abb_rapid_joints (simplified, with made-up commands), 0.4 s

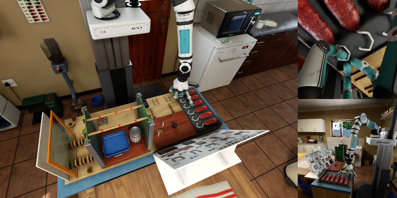R joints -46 67 99 -9 12 145, 404 351 22, 5 1 -100, -1 -100 -1, 14, tips 0 -15 133, 113 -37 129, 9 12 133, -9 12 132, -110 -36 131. Torso joints 987. Base. Camera 940 -98 757, -60 25 -76, 35 94 4
MoveAbsJ [-46.4,67.0,98.6,-8.7,12.1,145.2], v10, fine, tool0;
g_MoveTo 13.6;
Set_thumb [0.0,-15.0,132.8];
Set_index [112.5,-36.8,129.1];
Set_middle [8.8,11.6,132.7];
Set_ring [-8.8,11.9,132.4];
Set_little [-110.4,-35.7,131.5];
Set_torso [987.1];
Set_base [0.0,0.0,0.0];

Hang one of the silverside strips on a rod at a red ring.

MoveAbsJ [-46.4,67.5,97.8,-7.1,13.1,143.6], v20, fine, tool0;
g_MoveTo 11.7;
Set_thumb [0.0,-13.0,132.8];
Set_index [112.4,-36.2,129.7];
Set_middle [7.8,10.6,132.7];
Set_ring [-8.3,10.7,132.9];
Set_little [-113.1,-36.3,128.7];
